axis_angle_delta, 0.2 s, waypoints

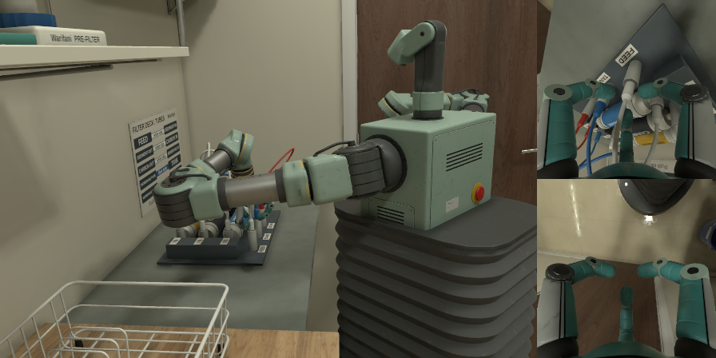R 273 -311 141, -24 -5 -97, 93 25 -25, 33, tips 0 -24 133, 21 13 133, -21 12 132. L 441 202 98, 16 -22 -96, -42 87 -27, 35, tips 0 25 133, 21 -12 132, -24 -14 133. Base. Camera -537 898 552, 76 -59 -27, -63 -77 -6

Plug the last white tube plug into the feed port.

right position: 0.1 0.0 0.0; rotation: -0.71 0.66 0.22 0.1; gripper: 3.3; thumb: 0.0 0.0 0.0; index: 0.1 0.0 -0.1; middle: -0.1 0.0 0.0
left position: -0.2 0.3 0.1; rotation: -0.77 -0.64 0.00 2.4; gripper: 3.6; thumb: 0.0 0.1 0.0; index: 0.0 0.0 0.0; middle: -0.1 -0.1 0.0
base: 0.0 0.0 0.0
